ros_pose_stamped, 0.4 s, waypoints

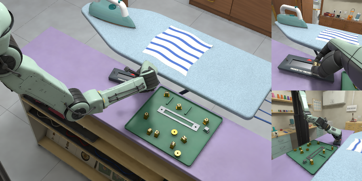R 647 200 51, -21 45 -87, 85 53 7, 4, tips 20 40 148, 22 71 150, 8 54 76, -13 52 67. Camera 43 -875 1408, 31 57 -76, 87 -49 -1
pose: {position: {x: 0.6469, y: 0.2004, z: 0.0512}, orientation: {x: -0.460, y: -0.850, z: -0.153, w: 0.206}}
gripper: {position: 0.0036}
thumb: {thumb_x: 0.0198, thumb_y: 0.0396, thumb_z: 0.1482}
index: {index_x: 0.0218, index_y: 0.0707, index_z: 0.1502}
middle: {middle_x: 0.0084, middle_y: 0.0538, middle_z: 0.0763}
ring: {ring_x: -0.0133, ring_y: 0.0520, ring_z: 0.0673}

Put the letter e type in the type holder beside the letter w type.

pose: {position: {x: 0.6490, y: 0.2012, z: 0.0470}, orientation: {x: -0.470, y: -0.847, z: -0.113, w: 0.219}}
gripper: {position: 0.0000}
thumb: {thumb_x: 0.0225, thumb_y: 0.0572, thumb_z: 0.1429}
index: {index_x: 0.0245, index_y: 0.0531, index_z: 0.1440}
middle: {middle_x: 0.0084, middle_y: 0.0538, middle_z: 0.0762}
ring: {ring_x: -0.0133, ring_y: 0.0521, ring_z: 0.0674}
